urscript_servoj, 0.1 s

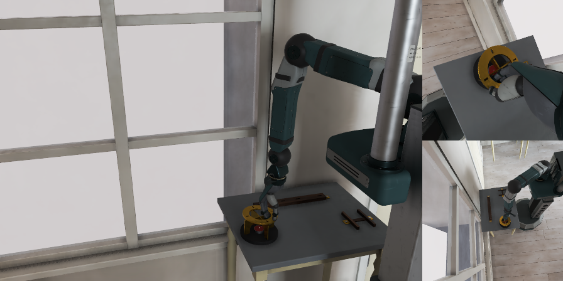R joints -35 69 109 -2 10, 348 229 94, -49 -22 -84, 75 37 -54, 7, tips 15 56 117, 22 78 126, 4 79 126. Torso joints 874. Camera -710 718 863, 90 -22 -38, -24 -97 -1
servoj([-0.6153, 1.2061, 1.8981, -0.0352, 0.1704])
rq_move(236)
set_thumb([0.015, 0.056, 0.117])
set_index([0.022, 0.078, 0.126])
set_middle([0.004, 0.079, 0.126])
set_torso([0.874])

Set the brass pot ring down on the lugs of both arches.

servoj([-0.6174, 1.1989, 1.9039, -0.0391, 0.1723])
rq_move(255)
set_thumb([0.017, 0.067, 0.111])
set_index([0.022, 0.069, 0.125])
set_middle([0.004, 0.075, 0.125])
